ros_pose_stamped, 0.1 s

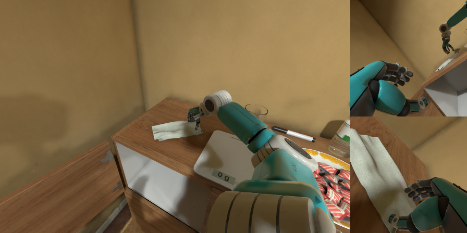R 268 -508 848, 9 -6 -99, 84 -54 11, 37, tips 10 8 82, 14 55 83, 3 55 83, -8 55 80, -18 54 73. L 290 -9 860, 8 -82 -56, -27 52 -81, 34, tips 10 -9 82, 14 -53 83, 2 -53 83, -8 -54 80, -18 -55 72. Head -60 33. Camera 98 -79 1179, 42 -73 -55, -87 -50 0
right_pose: {position: {x: 0.2682, y: -0.5084, z: 0.8478}, orientation: {x: 0.876, y: 0.479, z: 0.028, w: 0.048}}
right_gripper: {position: 0.0368}
right_thumb: {thumb_x: 0.0103, thumb_y: 0.0080, thumb_z: 0.0820}
right_index: {index_x: 0.0137, index_y: 0.0548, index_z: 0.0827}
right_middle: {middle_x: 0.0026, middle_y: 0.0546, middle_z: 0.0826}
right_ring: {ring_x: -0.0082, ring_y: 0.0549, ring_z: 0.0803}
right_little: {little_x: -0.0178, little_y: 0.0535, little_z: 0.0734}
left_pose: {position: {x: 0.2899, y: -0.0088, z: 0.8599}, orientation: {x: 0.138, y: -0.872, z: 0.468, w: 0.026}}
left_gripper: {position: 0.0343}
left_thumb: {thumb_x: 0.0096, thumb_y: -0.0089, thumb_z: 0.0819}
left_index: {index_x: 0.0140, index_y: -0.0533, index_z: 0.0826}
left_middle: {middle_x: 0.0024, middle_y: -0.0528, middle_z: 0.0828}
left_ring: {ring_x: -0.0083, ring_y: -0.0537, ring_z: 0.0803}
left_little: {little_x: -0.0183, little_y: -0.0549, little_z: 0.0723}
head: {pan: -1.046, tilt: 0.576}

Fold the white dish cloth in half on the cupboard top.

right_pose: {position: {x: 0.2364, y: -0.5313, z: 0.8391}, orientation: {x: 0.857, y: 0.511, z: 0.032, w: 0.061}}
right_gripper: {position: 0.0309}
right_thumb: {thumb_x: 0.0103, thumb_y: 0.0107, thumb_z: 0.0820}
right_index: {index_x: 0.0137, index_y: 0.0521, index_z: 0.0827}
right_middle: {middle_x: 0.0026, middle_y: 0.0517, middle_z: 0.0825}
right_ring: {ring_x: -0.0082, ring_y: 0.0511, ring_z: 0.0803}
right_little: {little_x: -0.0178, little_y: 0.0526, little_z: 0.0724}
left_pose: {position: {x: 0.2896, y: -0.0089, z: 0.8600}, orientation: {x: 0.138, y: -0.873, z: 0.468, w: 0.026}}
left_gripper: {position: 0.0346}
left_thumb: {thumb_x: 0.0097, thumb_y: -0.0088, thumb_z: 0.0819}
left_index: {index_x: 0.0139, index_y: -0.0529, index_z: 0.0826}
left_middle: {middle_x: 0.0024, middle_y: -0.0531, middle_z: 0.0828}
left_ring: {ring_x: -0.0082, ring_y: -0.0533, ring_z: 0.0803}
left_little: {little_x: -0.0183, little_y: -0.0548, little_z: 0.0723}
